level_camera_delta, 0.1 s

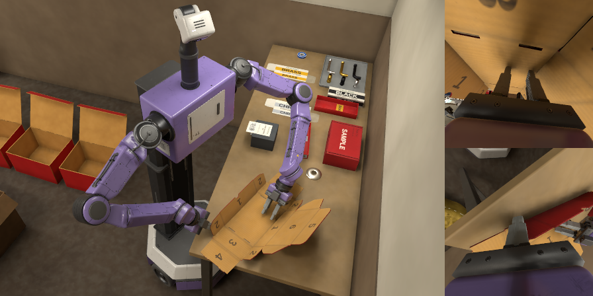R -17 1412 855, 53 83 20, 43 -47 77, 0. L 223 1420 925, -37 81 -45, 77 0 -64, 33. Base. Camera 1440, 2 74 67, 100 -2 0

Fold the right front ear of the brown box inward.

R533500477506501507500 L498514501502500500501 B500500500
